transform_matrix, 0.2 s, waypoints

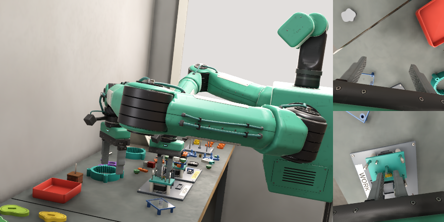R 467 -46 61, 0 -1 -100, 100 -1 0, 20. L 578 163 128, 0 0 -100, 74 -67 0, 90. Base. Camera 156 1282 493, 23 -96 -15, -96 -25 10
right matrix: 0.011 1.000 -0.001 0.467 1.000 -0.011 -0.008 -0.046 -0.008 -0.001 -1.000 0.061; gripper: 0.020
left matrix: 0.673 0.740 0.001 0.578 0.740 -0.673 -0.004 0.163 -0.002 0.003 -1.000 0.128; gripper: 0.090
base: 0.000 0.000 0.000

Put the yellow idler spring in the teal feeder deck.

right matrix: 0.011 1.000 0.000 0.468 1.000 -0.011 -0.008 -0.047 -0.008 0.000 -1.000 0.078; gripper: 0.030
left matrix: 0.673 0.740 0.001 0.578 0.740 -0.673 -0.002 0.163 -0.001 0.002 -1.000 0.128
base: 0.000 0.000 0.001
